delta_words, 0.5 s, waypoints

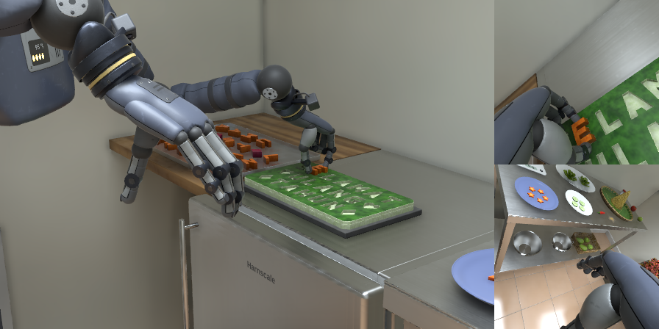R -76 259 714, 0 100 0, 98 0 -21, 96, tips 15 -12 123, 21 106 124, 4 106 125, -13 107 122, -28 104 102. L 147 467 1474, 0 100 0, -83 0 -56, 19, tips 15 -23 124, 15 -70 125, 6 -45 63, -10 -42 56, -22 -41 51. Base. Camera 510, 0 30 95, 100 2 0

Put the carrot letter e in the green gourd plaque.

R right 0 L up 8 open 6t500504500i500496500m500500501r500500501l500501501 B500500500
